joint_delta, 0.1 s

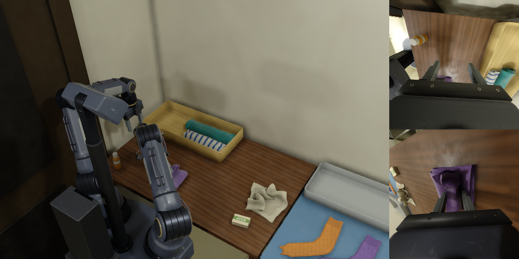R joints -58 75 -14 65 -19 84 59, 400 108 39, 0 -56 -83, 1 83 -56, 36. L joints 20 18 13 90 -22 71 -91, 457 334 186, 0 -5 -100, 100 0 0, 70. Torso joints 493. Base. Camera -607 -828 1376, 62 47 -63, 57 -82 -5

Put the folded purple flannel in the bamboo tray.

R504484510509510474501500 B500500500
